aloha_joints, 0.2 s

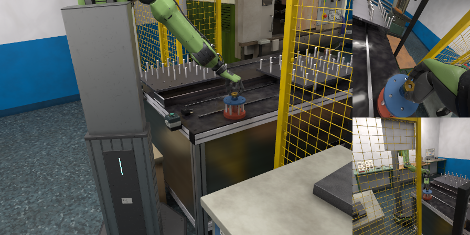R joints -7 39 78 -85 109, 306 -552 131, -1 -7 -100, -33 -94 7, 28, tips 15 25 124, 24 69 125, 6 67 125, -10 41 58. Torso joints 943. Base. Camera -1259 -328 747, 90 6 -43, 3 -100 -7
[-0.118, 0.673, 1.361, -1.480, 1.910, 0.29, 0.015, 0.025, 0.124, 0.024, 0.069, 0.125, 0.006, 0.067, 0.125, -0.010, 0.041, 0.058, 0.943, 0.000, 0.000, 0.000]

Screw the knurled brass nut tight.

[0.106, 0.613, 1.108, -1.692, 2.143, 0.14, 0.016, 0.033, 0.122, 0.023, 0.065, 0.124, 0.006, 0.065, 0.124, -0.010, 0.042, 0.057, 0.943, 0.000, 0.000, 0.000]
